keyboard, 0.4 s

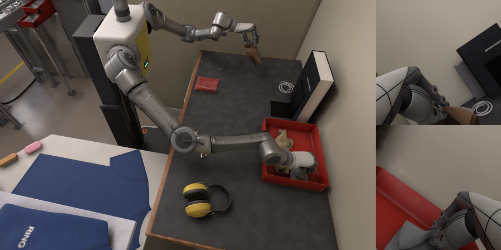R 504 851 441, 47 88 1, 88 -47 -9, 0, tips 16 38 136, 26 53 136, 7 56 137, -11 51 132. L 373 680 1128, 55 82 -16, -81 57 14, 0, tips 17 -41 135, 29 -52 135, 7 -55 136, -11 -51 132. Base. Camera 1820, -1 78 62, 100 1 0

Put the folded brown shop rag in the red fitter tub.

R> d11 f5 s2 e1 j2 x1
